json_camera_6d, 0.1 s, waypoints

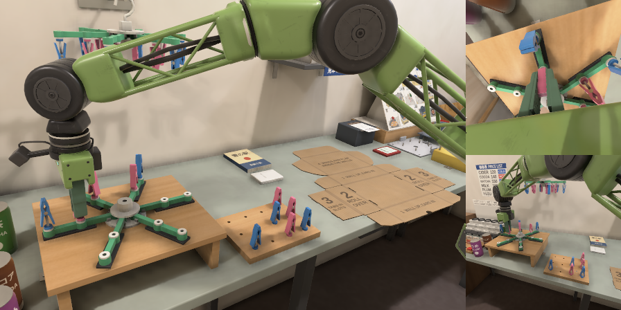R -290 113 643, -7 92 40, -54 -37 76, 12. Base. Camera 497, 7 -92 -40
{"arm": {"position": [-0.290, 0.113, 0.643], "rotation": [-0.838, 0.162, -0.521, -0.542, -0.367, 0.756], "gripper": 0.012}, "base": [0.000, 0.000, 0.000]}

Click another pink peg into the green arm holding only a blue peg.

{"arm": {"position": [-0.291, 0.124, 0.648], "rotation": [-0.842, 0.163, -0.515, -0.536, -0.368, 0.760], "gripper": 0.000}, "base": [0.000, 0.000, 0.000]}
